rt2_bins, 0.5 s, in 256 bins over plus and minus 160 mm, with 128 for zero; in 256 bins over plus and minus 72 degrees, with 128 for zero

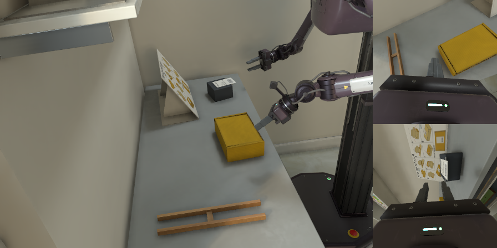R 335 -465 139, 92 36 -14, -13 -5 -99, 33. L 363 207 186, 75 -4 -66, -26 -93 -24, 0. Base. Camera 474 1177 850, 13 -83 -54, -99 -8 -13

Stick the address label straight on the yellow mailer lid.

0 137 129 112 128 128 128 179 128 128 128 128 128 128 254 128 128 128
